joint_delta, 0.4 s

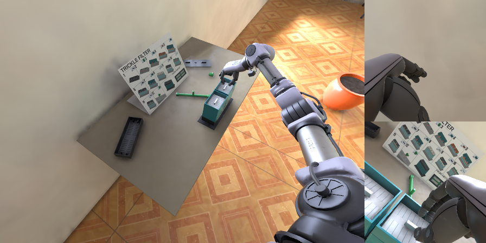R joints 25 60 60 79 -70 -45, 486 -678 957, 1 2 -100, 96 29 2, 18, tips 15 30 124, 22 63 126, 5 63 126, -11 41 64, -27 38 58. L joints 9 26 129 0 -86 23, 502 408 1070, 29 21 -93, -91 -25 -34, 96, tips 15 12 123, 26 -105 124, 5 -106 125, -16 -106 122, -40 -102 103. Torso joints 477. Base. Head -46 57. Camera 208 -50 1577, 38 -39 -84, -72 -70 0

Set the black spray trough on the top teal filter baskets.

R500504504503497504501t500499500i500500500m500501500r500499502l500500501
